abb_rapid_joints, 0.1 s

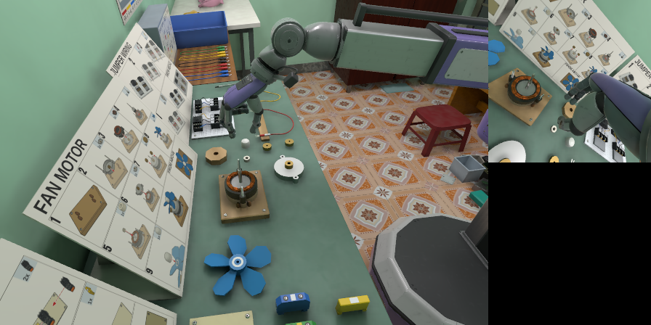R joints 8 99 170 8 -63 -14, 797 -65 134, 0 -1 -100, 100 8 0, 35, tips 15 22 122, 24 73 123, 6 70 123, -8 32 79, -18 32 71. Torso joints 532. Base. Camera 816 528 538, -2 -76 -65, -99 9 -7
MoveAbsJ [7.9,99.2,169.6,7.9,-62.8,-13.6], vmax, fine, tool0;
g_MoveTo 34.6;
Set_thumb [15.1,21.8,122.4];
Set_index [23.7,72.7,123.2];
Set_middle [6.2,70.0,123.1];
Set_ring [-8.3,31.7,78.6];
Set_little [-17.9,32.1,70.6];
Set_torso [532.1];
Set_base [0.0,0.0,0.0];

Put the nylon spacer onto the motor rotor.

MoveAbsJ [9.5,97.6,167.1,9.4,-61.7,-16.1], vmax, fine, tool0;
g_MoveTo 28.2;
Set_thumb [15.1,24.3,121.3];
Set_index [23.7,68.1,122.6];
Set_middle [6.2,68.5,122.0];
Set_ring [-8.3,31.2,76.6];
Set_little [-17.7,32.1,69.8];
